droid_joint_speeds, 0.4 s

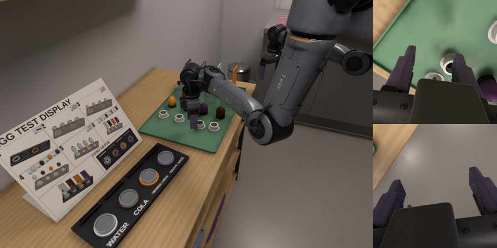R joints 17 -3 -11 80 -1 -97 12, 523 -148 92, 0 0 -100, 0 -100 0, 94. L joints -3 9 2 100 49 -102 23, 388 371 77, -1 1 -100, 96 -28 -1, 54. Torso joints 607. Base. Camera -299 709 680, 71 -32 -63, -44 -89 -4

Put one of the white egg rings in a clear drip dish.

[0.00, 0.00, 0.00, 0.00, 0.00, 0.00, 0.00, 0.00, 0.14, -0.04, -0.28, -0.13, 0.03, 0.05, 0.26, 0.43, 0.000, 0.000, 0.000, 0.000]
